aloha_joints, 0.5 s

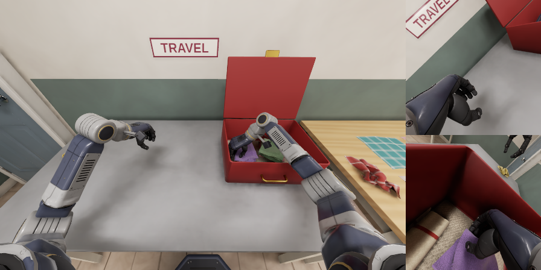R joints 30 65 -62 51 85 -87 -79, 574 -180 840, 0 -7 -100, -4 100 -7, 23, tips 15 28 124, 21 66 126, 4 66 125, -13 66 122, -28 68 109. L joints 54 56 -54 107 48 -85 13, 529 233 986, 13 -4 -99, -96 25 -13, 30, tips 15 -24 124, 21 -69 125, 4 -70 125, -12 -70 121, -27 -72 109. Torso joints 538. Base. Head 0 42. Camera 118 0 1406, 74 0 -67, 0 -100 0
[0.944, 0.979, -0.947, 1.873, 0.844, -1.491, 0.230, 0.32, 0.015, -0.024, 0.124, 0.021, -0.069, 0.125, 0.004, -0.070, 0.125, -0.012, -0.070, 0.121, -0.027, -0.072, 0.109, 0.529, 1.135, -1.075, 0.893, 1.486, -1.525, -1.372, 0.24, 0.015, 0.028, 0.124, 0.021, 0.066, 0.126, 0.004, 0.066, 0.125, -0.013, 0.066, 0.122, -0.028, 0.068, 0.109, 0.538, 0.000, 0.000, 0.000, 0.001, 0.733]

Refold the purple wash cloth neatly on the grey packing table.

[0.944, 0.979, -0.947, 1.873, 0.844, -1.491, 0.230, 0.31, 0.015, -0.023, 0.124, 0.021, -0.070, 0.125, 0.004, -0.070, 0.125, -0.012, -0.070, 0.121, -0.027, -0.072, 0.109, 0.527, 1.125, -1.072, 0.889, 1.485, -1.515, -1.371, 0.06, 0.015, 0.036, 0.124, 0.021, 0.054, 0.126, 0.004, 0.057, 0.125, -0.013, 0.055, 0.122, -0.028, 0.057, 0.109, 0.538, 0.000, 0.000, 0.000, 0.002, 0.733]
